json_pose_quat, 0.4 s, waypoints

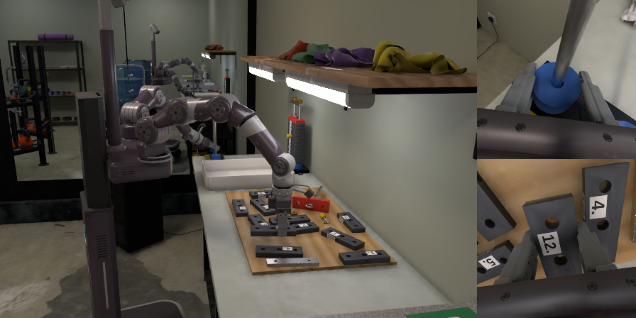R 389 -586 72, 0 0 -100, -41 -91 -1, 50. L 593 599 70, 83 23 -50, 26 -97 -1, 50. Base. Camera -260 -1709 662, 39 88 -26, 92 -40 0
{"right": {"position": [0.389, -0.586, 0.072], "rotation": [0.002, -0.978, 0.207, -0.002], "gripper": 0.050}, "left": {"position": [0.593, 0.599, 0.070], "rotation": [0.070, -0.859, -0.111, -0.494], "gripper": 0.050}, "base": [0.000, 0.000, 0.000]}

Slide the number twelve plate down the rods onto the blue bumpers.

{"right": {"position": [0.389, -0.586, 0.076], "rotation": [0.004, -0.978, 0.207, 0.001], "gripper": 0.040}, "left": {"position": [0.592, 0.598, 0.041], "rotation": [0.069, -0.859, -0.111, -0.495], "gripper": 0.041}}
